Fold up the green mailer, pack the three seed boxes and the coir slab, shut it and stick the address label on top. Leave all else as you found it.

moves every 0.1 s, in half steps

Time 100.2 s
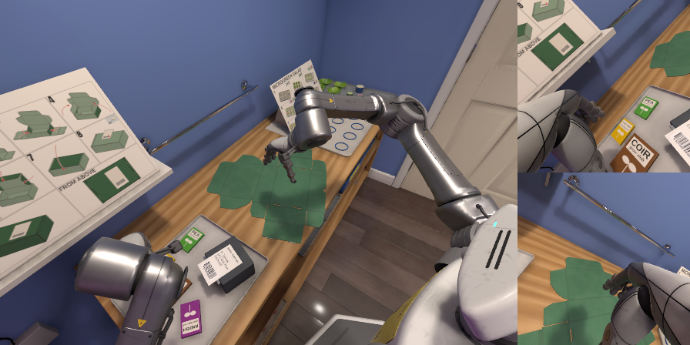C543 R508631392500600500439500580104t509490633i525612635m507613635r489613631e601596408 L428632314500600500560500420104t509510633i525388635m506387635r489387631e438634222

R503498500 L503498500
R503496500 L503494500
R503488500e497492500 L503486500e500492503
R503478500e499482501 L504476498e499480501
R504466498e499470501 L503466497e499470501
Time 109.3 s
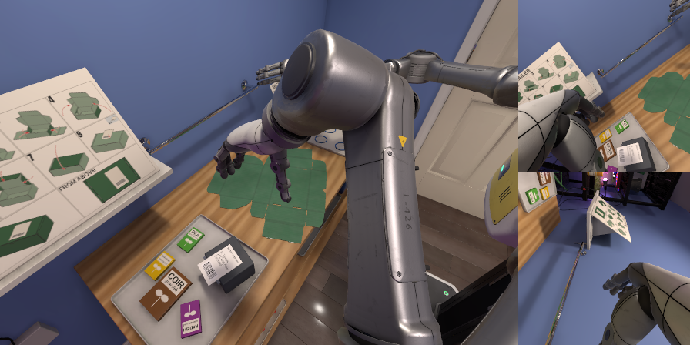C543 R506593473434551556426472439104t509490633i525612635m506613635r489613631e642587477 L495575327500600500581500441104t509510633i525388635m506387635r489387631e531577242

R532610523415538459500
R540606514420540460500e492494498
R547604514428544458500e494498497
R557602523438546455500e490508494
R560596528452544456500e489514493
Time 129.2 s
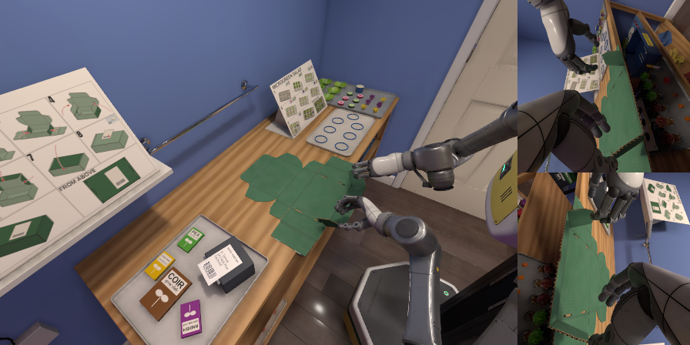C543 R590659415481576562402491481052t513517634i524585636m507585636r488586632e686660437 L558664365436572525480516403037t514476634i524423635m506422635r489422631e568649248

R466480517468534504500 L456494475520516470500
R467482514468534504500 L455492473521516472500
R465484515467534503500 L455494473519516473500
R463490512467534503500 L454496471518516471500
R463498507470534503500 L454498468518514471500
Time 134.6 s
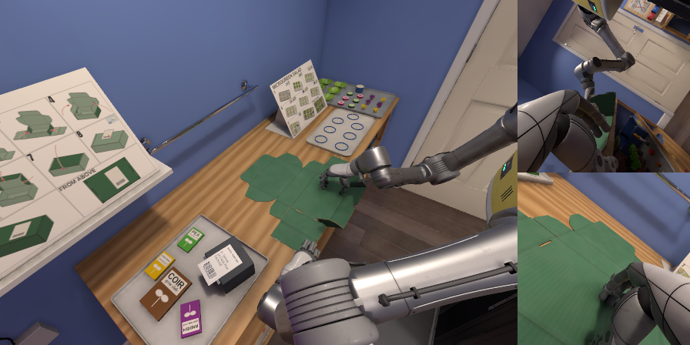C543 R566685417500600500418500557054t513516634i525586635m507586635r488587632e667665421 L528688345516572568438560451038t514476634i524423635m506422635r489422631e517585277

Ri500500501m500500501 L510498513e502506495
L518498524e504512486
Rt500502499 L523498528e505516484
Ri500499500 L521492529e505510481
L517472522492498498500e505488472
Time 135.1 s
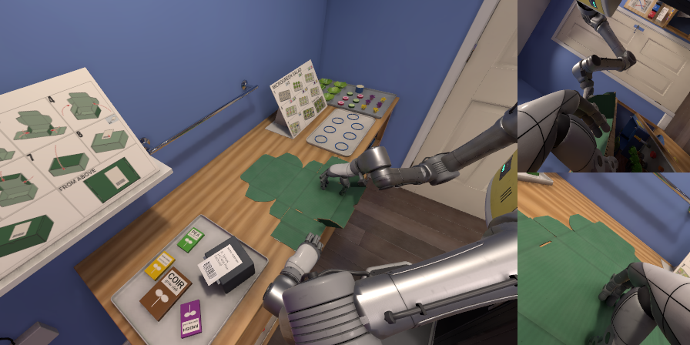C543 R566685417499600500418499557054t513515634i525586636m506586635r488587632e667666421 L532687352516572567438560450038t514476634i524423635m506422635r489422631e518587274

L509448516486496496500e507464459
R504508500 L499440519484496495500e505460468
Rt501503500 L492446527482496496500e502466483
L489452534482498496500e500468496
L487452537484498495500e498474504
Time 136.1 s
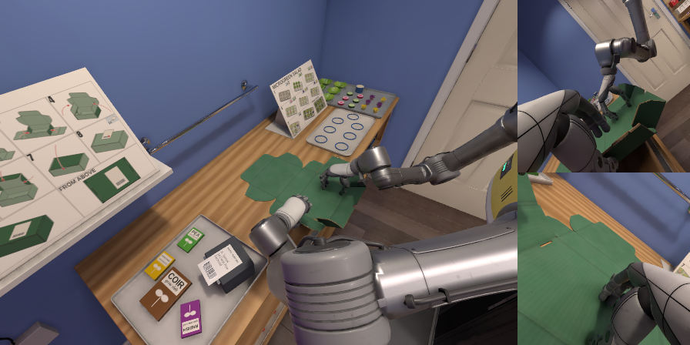C543 R566685417499600500418500557053t513517634i525585636m506586636r488587632e667665421 L525665370519589542445545430038t514477634i524423635m506422635r489422631e517569276

L480468566483498498500e491474569
L482470570481500499500t500498500e493478568
L488472571482500501500
L507474577481500506500
L532478585479500512500
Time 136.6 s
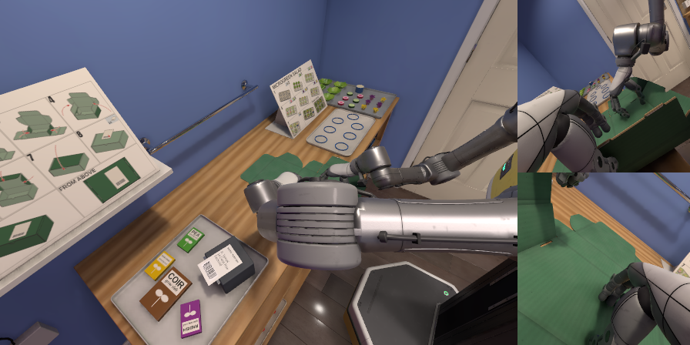C543 R566685417500600500418500557053t513517634i525585636m506586635r488587632e667665421 L522658390518595525445531423038t514477634i524423635m506422635r489422631e515562295

Rt500501500m501499500 L550486589478500517500t500497500
L557498585476500518500
L558512578476500518500
Rm500499500 L556524574476500518500
L551534570485500513500
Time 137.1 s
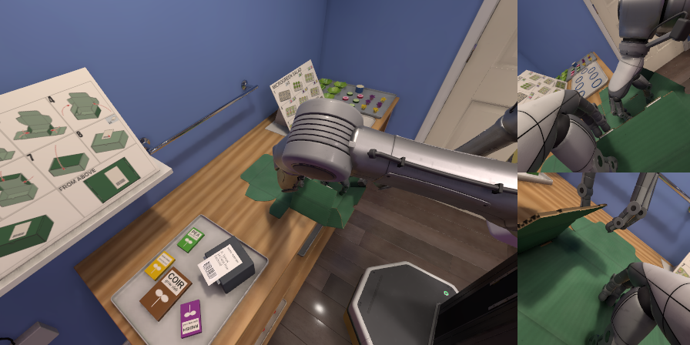C543 R566685417500600500418500557053t513517634i525585636m507586635r488587632e667665421 L535661410504600504442505419037t514476634i524423635m506422635r489422631e521553323

Rt500500499 L542534557
L506508506507500496500
L469474453516500491500
L447456422519498489500
Rt500501501i500501500 L445458419518500487500
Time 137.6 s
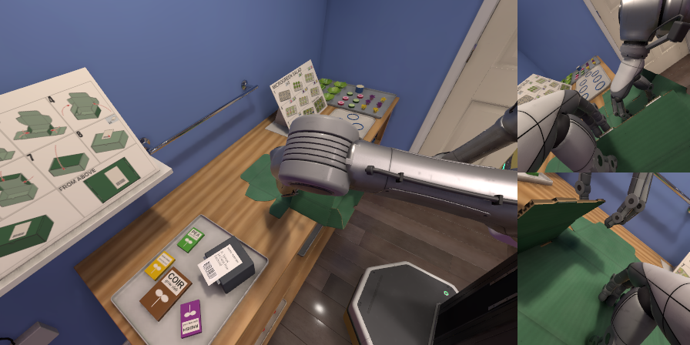C543 R566685417499600500418499557053t513516633i525585636m507586635r488587632e668666421 L532658405508599512443515419036t514474634i524423635m506422635r489422631e519555318

L440478423519500485500t500500501e482516407
L434498429521500484500t500501500
L430510429521500484500t500501500
L432512433522500485500
R506508499507500508500t500499500m499499501 L443520452524502489500t500501500e494572446
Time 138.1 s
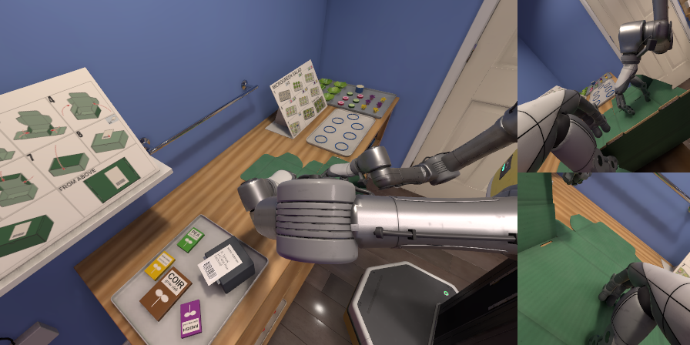C543 R566685417499600500418499557053t513516634i525586635m507585635r488587632e667666421 L516658388521593530446536424037t514475634i524423635m506422635r489422631e515563296

R508508498513500518500 L455526473525502495500e496580465
R510508497516500523500 L461532483526502497500
R511508496516500523500 L463530487527500499500
R510508494516500523500m500501500e542508497 L464532489525500500500
R507508496516500523500e537506497 L465532490522500499500
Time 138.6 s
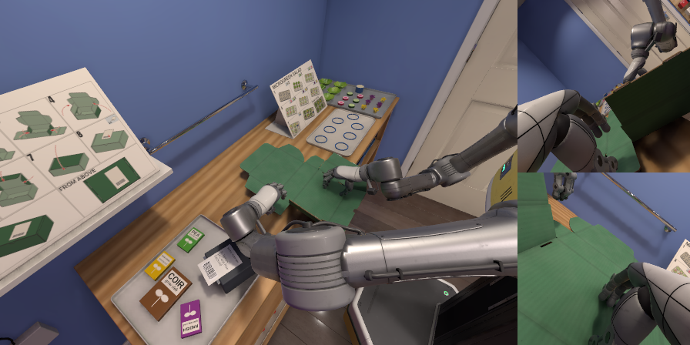C543 R567684416482598512420478556053t513516634i525586635m506585636r488587632e676667420 L506665385523585548446552434037t514476634i524423635m506422635r489422631e515582290

R505510497e526504497 L481538499515500498500
R503510501504500507500 L499546507
Rt500499501m501501500 L510548513
R501510502 L512546514
L515528519
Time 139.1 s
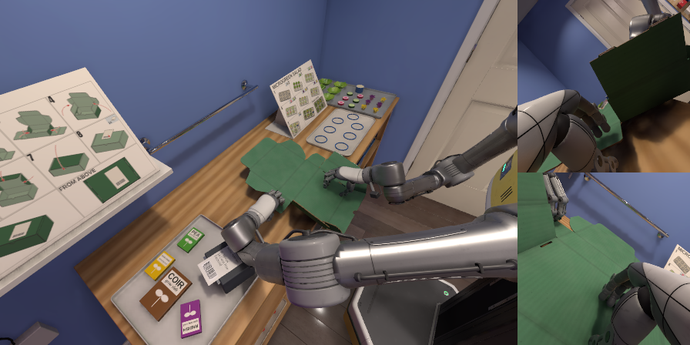C543 R567684416476596516422471555053t513516634i525586635m506585635r488587632e680668419 L505677387524581554447557438037t514476634i524423635m506422635r489422631e517595295

L517512522
L519500526
L519498526
L513498518
Rm500502501
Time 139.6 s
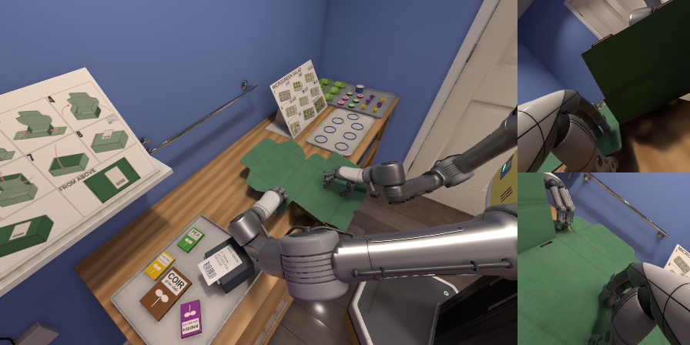C543 R567684416476596516422471555053t513517634i525586635m507585635r488587632e680668419 L509678393524581553446557438037t514476634i524423635m506422635r489422631e517596297

Rt500498500
hold
L503494501498500501500
L508472507490500503500
Rm501502501 L516446512481498504500e486428503
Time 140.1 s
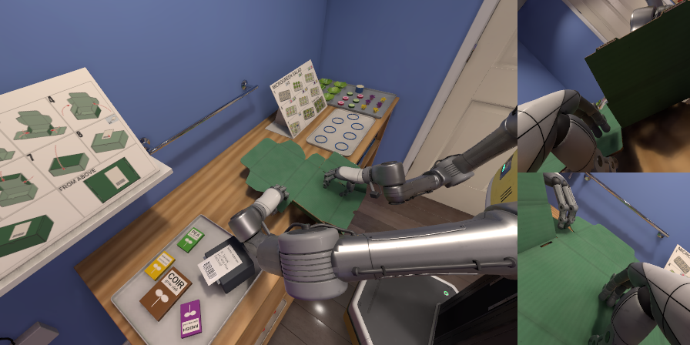C543 R567684416476596516421471555053t513516634i525586635m506585635r488587632e680668419 L509675393523584550446553435038t514477634i524423635m506422635r489422631e517593297

L522436518475498505500
Rm501503501 L528442521472498504500
L534452527470500503500
L536460535471500505500
Rt500498500 L539470544473500509500t500498499
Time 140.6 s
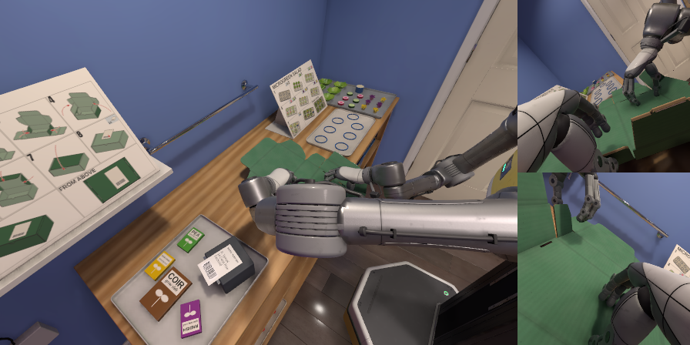C543 R567684416475596517422470555053t513516634i525586635m507585635r488587632e680668419 L517663399518594528445533423039t514478634i524423635m506422635r489422631e515572303

L541482548475500512500
Rm500503502 L538492547477500513500t501497499
L536502546480500514500
L530512545483500514500t500497500
Rm500504501 L525520543486500512500
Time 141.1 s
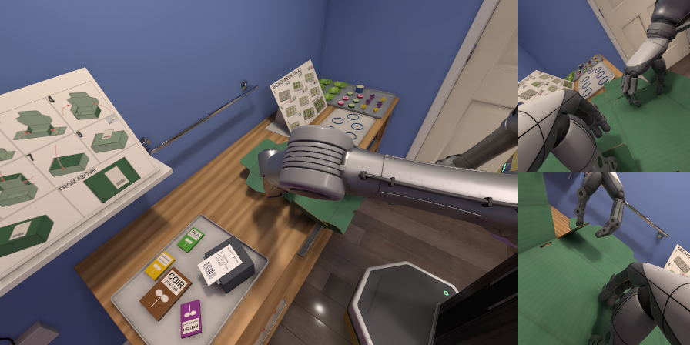C543 R567684416476596516422471555053t513516634i525586635m507585636r488587632e680668419 L525664410507599510443512419037t514476634i524423635m506422635r489422631e518561320

L518524536491500508500
Rt499497500 L512518525
L502492495
Rm500503500 L491462464
L486444448
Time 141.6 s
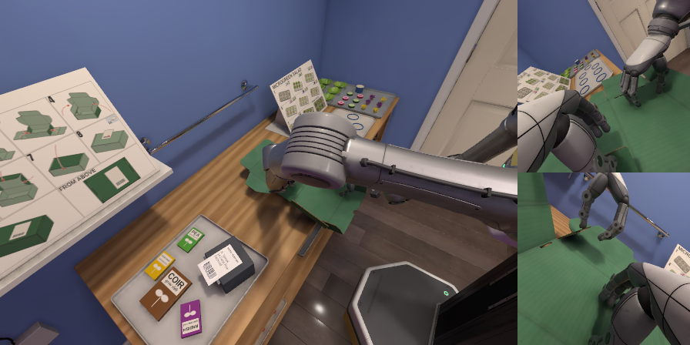C543 R567684416476596516421471555054t513516633i525586635m506586636r488587632e680668419 L526662410505600507443508419036t514475634i524423635m506422635r489422631e520559324

R500510500500502500500t499497501 L489444449502496499500t500503500i500498500m500498500r500498500
R498510504495502491500 L502452467502478499500t499507500i500494500m500495500r500494500
R496510505488500484500 L518460487502458496500t499509500i500492500m500493500r500492500
R494512506485500478500 L528464496503446498500m500494500
R494512506484500477500 L530464497503444498500
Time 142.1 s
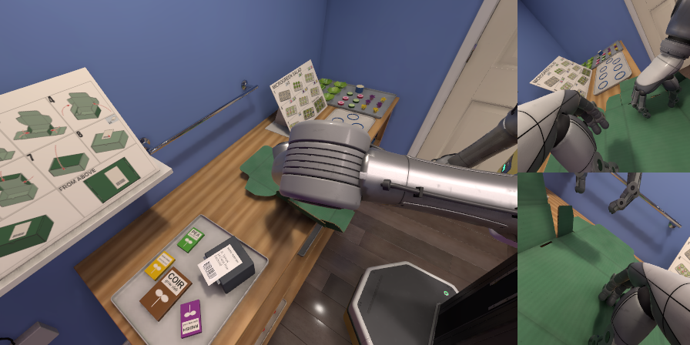C543 R567684416488599508419485557054t513516634i525586635m506586635r488587632e675667420 L528650404503599511470511405052t513483634i524415635m506415635r489414631e518551308

R496512505485500478500m500502501 L530464497503444498500
R496512505486500480500 L529466498504448500500
R499510503492500486500 L520478498504468500500
Rm500501501 L509490500503488501500
hold
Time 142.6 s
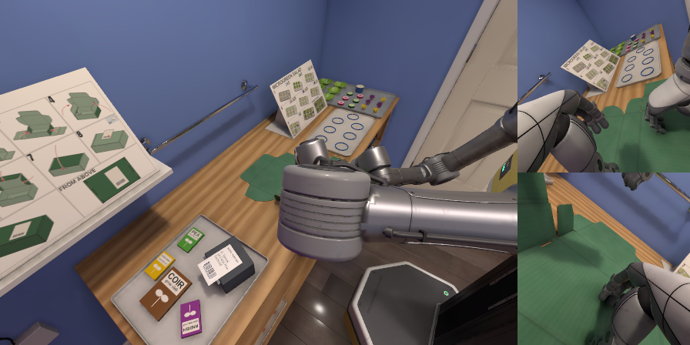C543 R566685417500600500418500557054t513516634i525586635m506586635r488587632e667666420 L532645404500599514500514401053t513484634i524415635m506414635r489414631e516557296

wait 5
Rm501501500 L503500501
hold
hold
hold
R504470500e488494511
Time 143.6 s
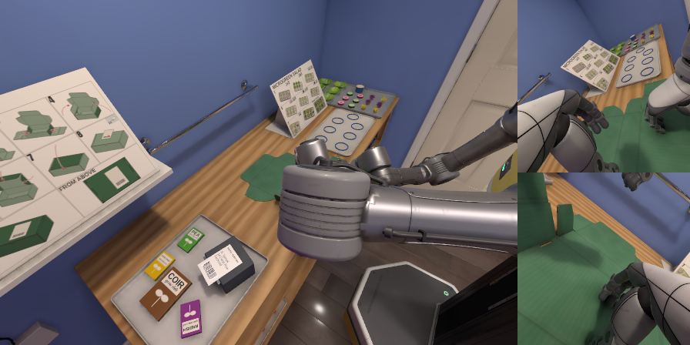C543 R566685417500600500418500557054t513516634i525586635m507586635r488587632e667666420 L533645404500599514499514401053t513484634i524415635m506414635r489414631e516557296

R505434502501498502500t500499500i500498500m500499500r500498500e476488518 L503500498500496500500
R510422510501488506500t501504500i500495500m499495500r500495500 L517506493496480498500
R522434518503474510500t501508500i500495500 L533514488494460497500
R526442525505468513500t501505500i500495500m500495500r500495500 L540518486494450497500
R526446526503468514500t501505500i500496500m500495500r500496500 L543518487495448499500
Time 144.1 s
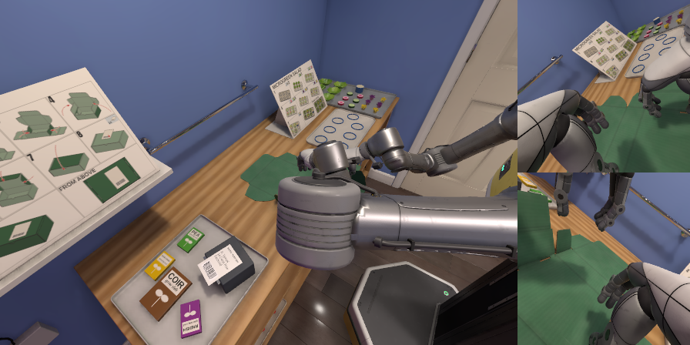C543 R569669420493600502411493545045t514520634i525581636m506582635r488581632e669663429 L537647402500599511523510403053t513484634i524415635m506414635r489414631e515562296

R526448526503468514500t500506499i500496500m500498500 L540518486492448498500
R526448526503468514500t502522495i499488498m500494499 L540518486492448498500
R526448526503468514500t500501500i500499500m500499500 L540518486492448498500
R525448525503468514500i500503500 L540518486492448498500e508528567
R525448525503468514500t498490502 L540520486492448498500e510522575
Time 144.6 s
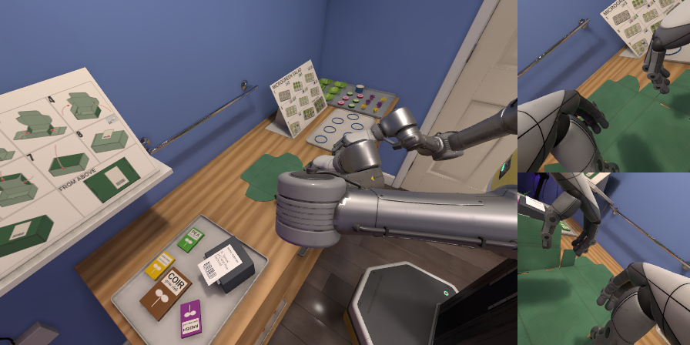C543 R574655427480598502403480517033t515527634i525575635m506577635r488579632e681656443 L547652398500600504565503424053t513484634i524415635m506414635r489414631e515571308

R527454528503466514500 L538520485492452498500e513528571
R543478540502460520500 L525526491493470499500e511532547
R561504550501454527500 L511534496496488500500e507532524
R572518558501450530500 L503538498e504530511
R570520559501452530500e639366566 L502538499e504528507
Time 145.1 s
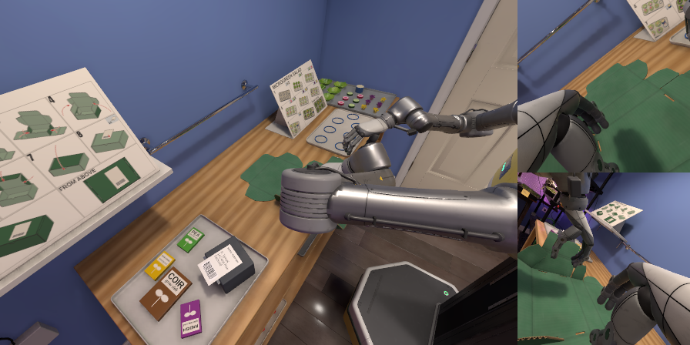C543 R588652438460592493412460475038t514524634i525578635m506578635r488579632e710639457 L552661396500600500580500441053t513484634i524415635m506414635r489414631e517579318

R556514551499462526500 L499530498e503520505
R542512538497472520500 L499522498
R532514532498478513500 L500518496
R531512535501480511500 L500516496
R539514540502474515500 L501520497
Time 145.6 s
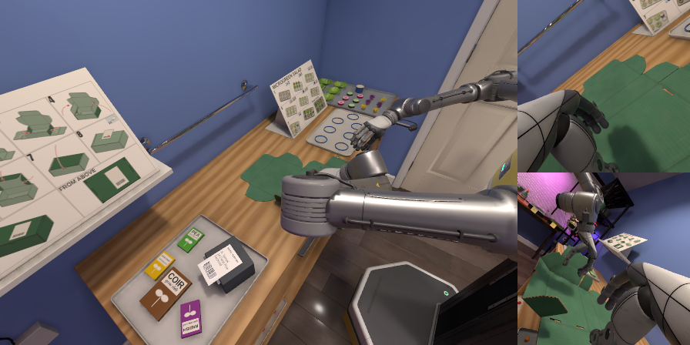C543 R597655448449584482428448455038t514524634i525578635m506578635r488579632e724607470 L552667396500600500580500441053t513484634i524415635m506414635r489414631e518583318

R552514547501462522500 L502528499
R553528541501456527500 L502538499
R540554526507456524500 L501542497e505532502
R525580511510458522500 L500546496e507532505
R519588505512460521500 L498546497e507530505
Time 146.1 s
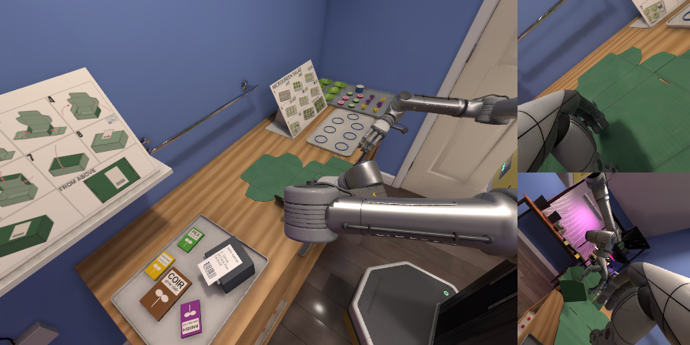C543 R607665456441575468458439433038t514524634i525578635m506578635r488579632e723627460 L552676396500600500580500441053t513484634i524415635m506414635r489414631e519591319

R513586502511468515500 L499542498
R502576496 L501530497
R495570491502494499500 L502524496
R492568491 L502522496
R493550492 L501516497
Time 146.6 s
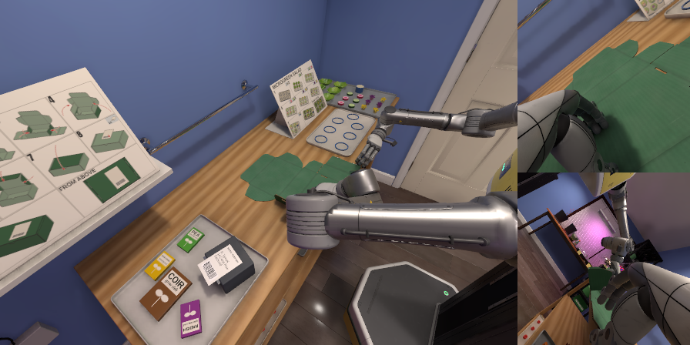C543 R607686455441572463473439425038t514524634i525578635m506578635r488579632e713638456 L552685396500600500580500441053t513484634i524415635m506415635r489414631e521597319

R496524498 L501510497
R499506498e496498505 Li501499501
hold
Li501498501m500499501
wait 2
Lt500499501i501497501
R499498498 Li502496501m501499501
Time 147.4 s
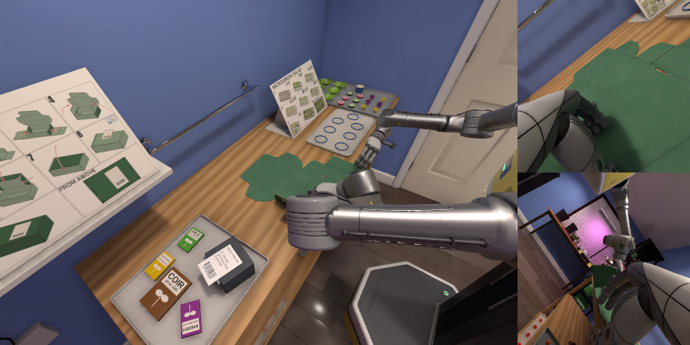C543 R607688455441572463473439425038t514524634i525578635m506578635r488579632e712639456 L552684396500600501580501441053t513484634i524416636m506415635r489414631e521597319

Li502496500
hold
Li501496500
hold
R498498497 Li500498500
R490498487
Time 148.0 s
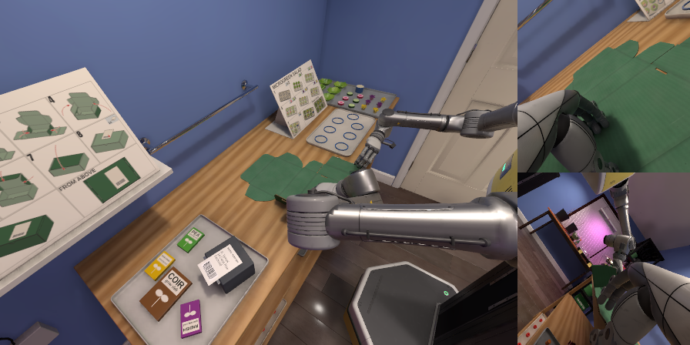C543 R607688455441572463473439425038t514524634i525578635m506578635r488579632e712639456 L552684396500600500581500441054t513484635i526414636m507415635r489414631e521597319

R482498476 L500510496500500500500t500500499
R478498469 Li499499500
R479494468
R484470477501502493500 Lt500499500m500498501
R487448489501504486500
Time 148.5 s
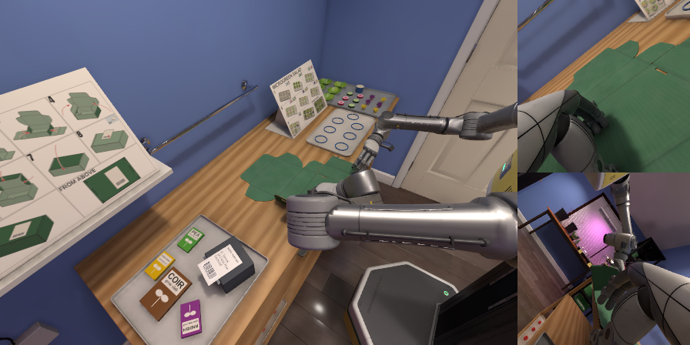C543 R602686448443573463471440425038t514524634i525578635m506578635r488579632e711640455 L552685396499600501580501441055t513485634i525413635m507415635r489414631e521597319

R482442496502504483500e497458536 Lt500498500
R471448498502504483500 Li499500500
R465452499502502483500 Lm500498501
R463454500502502483500
R453454502503502480500t500501500 Li500501500
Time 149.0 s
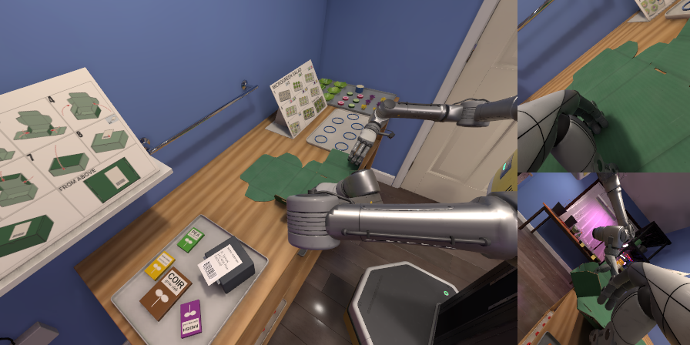C543 R595674449454582466460447425039t514523634i525578635m506578635r488579632e708631464 L552685396499600501580501441054t513484634i525413635m506415635r489414631e521597319

R442456503503502480500 L502510495t500498501m501498501
R436458504503502480500 Li500502500
R435460503503502480500t500502500
R431462500504502482500
R429468497505502484500 Lt500499500i500502500
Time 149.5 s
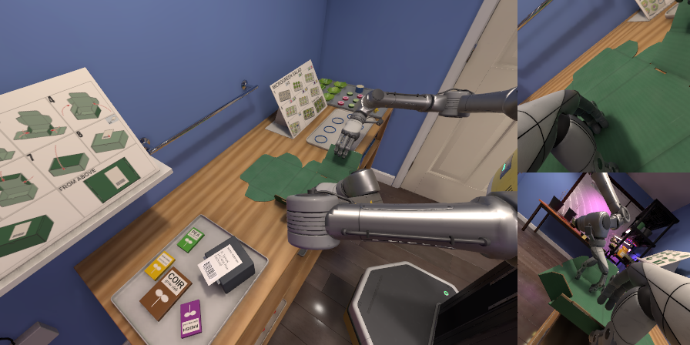C543 R580664450469590468450456425039t514523634i525578635m506578635r488579632e690624472 L552684396500600500581500441053t513484634i525414635m506414635r489414631e521597319

R431472496505502484500t501503499e416474518
R431472491506502483500
R429472469513500483500
R427474445521500484500
R432484426523500484500t500502500
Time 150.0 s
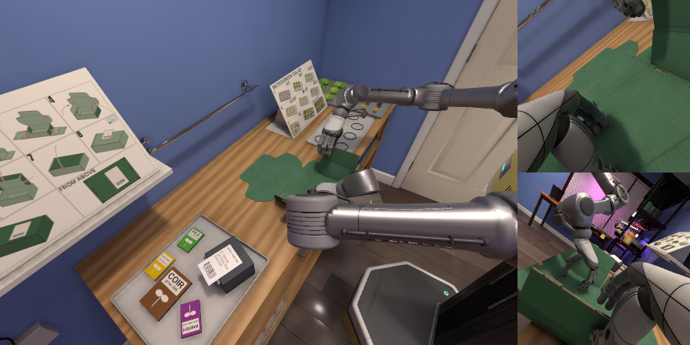C543 R562658444484596476444472422038t514524634i525578635m506578635r488579632e668617475 L552684396500600500581500441053t513484634i525414635m506414635r489414631e521597319

R438498420523502484500 Lt500499500
R443514420525500483500
R446526425525500483500
R451536429517500490500 Lt500500499
R460536442
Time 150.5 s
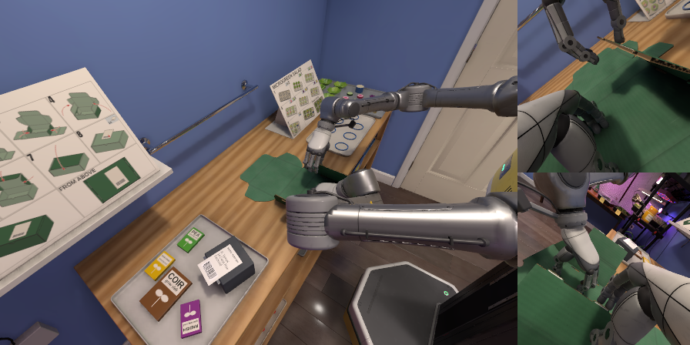C543 R547662426499600496441496419038t514524634i525578635m506578635r488579632e645615469 L552685396500600500581500441053t513484634i525414635m507414635r489414631e521597319

R497508490495500507500t500502500 Li500502500
R535474545486500512500
R558458573483500514500 Lt500500501
R561460578482500513500 Lm500497501
R554478582480500514500 Lt500500501i499502500
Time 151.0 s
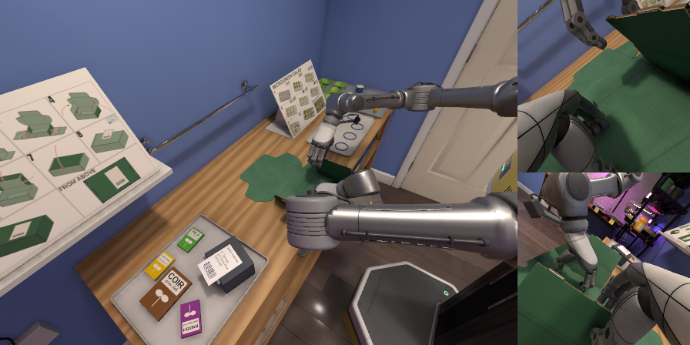C543 R554658434490599487442483420036t514525634i525578635m506578635r488579632e657616473 L552685396499600501581501441053t513484634i525415635m507414635r489414631e521597319

R547498586478500515500t500500501e565504514
R545510587478500515500t500499500 Li499501500
R541512585478500515500 L501510497500500500500
R527520568481500515500 L503510494505500509500m500498501
R508526551484498516500t500499500 L505510493512500516500e507524505
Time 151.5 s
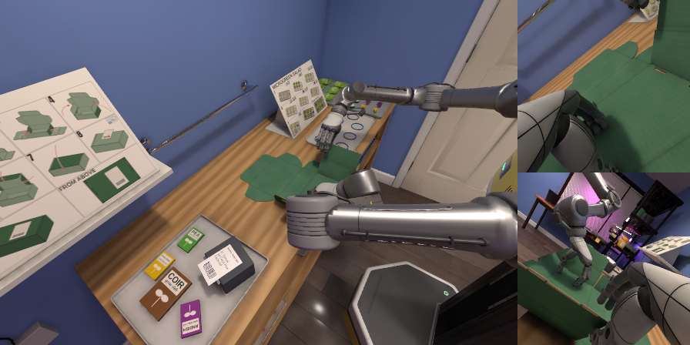C543 R564659455476592469446461426037t514525634i525578635m506578635r488579632e671619474 L552684396497600502580503440053t513484634i524416635m507414635r489414631e521598319

R498530540487498517500 L507510492516500521500
R495530540487500517500 L507510492517500522500t500501500i501499500
R495530540487500517500 L507510492517500522500
R496532537487500514500 L505510493516498521500
R495538516493500508500 L502510495511498515500
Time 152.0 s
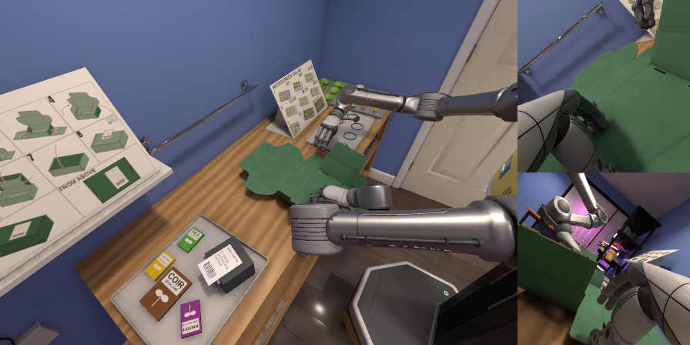C543 R562667465463583457454444431038t514524634i525578635m506578635r488579632e666626470 L553684395479597516578526443053t513483634i525415635m507414636r489414631e523606319

R494544497 L501510497t500502500
R492548486500500500500 L499510498501500502500e501500506
R489546485
R486528480 Lt500502501m499499500
R483510475 Lm500499500
